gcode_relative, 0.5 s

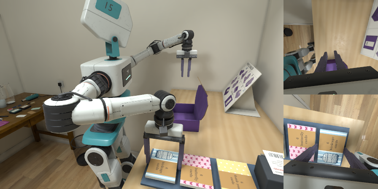R 367 -381 30, 0 0 -100, -99 13 0, 112. L 490 245 221, -1 0 -100, 100 0 -1, 29. Base. Camera 383 -880 498, -17 92 -35, 99 16 -4

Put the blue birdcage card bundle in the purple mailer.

T1 G91 G1 X0.0 Y0.0 Z0.0 A0.0 B0.0 C0.0 S94.4
